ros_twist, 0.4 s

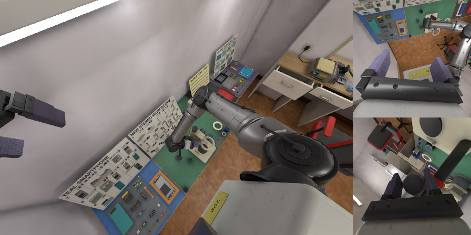R 257 -282 193, -49 -71 -51, 71 2 -71, 51. L 460 83 753, -16 -22 -96, -26 -93 26, 94. Base. Camera 203 -47 971, 31 -34 -89, -74 -68 0

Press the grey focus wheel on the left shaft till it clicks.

right_twist: {linear: {x: 0.026, y: 0.053, z: 0.037}, angular: {x: 0.02, y: 0.02, z: 0.01}}
right_gripper: {position: 0.051}
left_twist: {linear: {x: 0.000, y: 0.000, z: 0.000}, angular: {x: 0.00, y: 0.00, z: 0.00}}
left_gripper: {position: 0.094}
cmd_vel: {linear: {x: 0.000, y: 0.000}, angular: {z: 0.000}}
